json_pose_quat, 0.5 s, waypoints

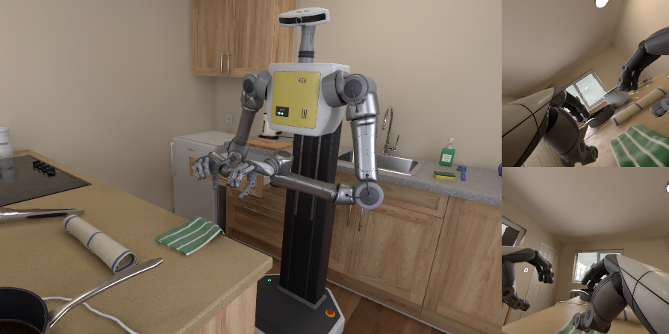R 492 -88 1051, 52 72 -46, 67 0 74, 54, tips 13 16 134, 25 86 135, 7 86 135, -11 86 131. L 491 34 1051, 74 -5 -67, -67 0 -74, 54, tips 13 -16 134, 24 -85 136, 7 -86 135, -11 -87 132. Base. Camera 1180 650 1400, -75 -60 -28, -64 77 4
{"right": {"position": [0.492, -0.088, 1.051], "rotation": [0.012, 0.481, 0.707, 0.518], "gripper": 0.054, "thumb": [0.013, 0.016, 0.134], "index": [0.025, 0.086, 0.135], "middle": [0.007, 0.086, 0.135], "ring": [-0.011, 0.086, 0.131]}, "left": {"position": [0.491, 0.034, 1.051], "rotation": [0.271, -0.639, 0.653, -0.303], "gripper": 0.054, "thumb": [0.013, -0.016, 0.134], "index": [0.024, -0.085, 0.136], "middle": [0.007, -0.086, 0.135], "ring": [-0.011, -0.087, 0.132]}, "base": [0.000, 0.000, 0.000]}

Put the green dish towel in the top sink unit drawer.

{"right": {"position": [0.504, -0.100, 0.921], "rotation": [0.088, 0.403, 0.708, 0.573], "thumb": [0.013, 0.015, 0.134], "index": [0.025, 0.085, 0.135]}, "left": {"position": [0.498, -0.004, 0.914], "rotation": [0.353, -0.608, 0.606, -0.372], "gripper": 0.053, "middle": [0.007, -0.085, 0.135]}, "base": [0.000, 0.000, 0.001]}
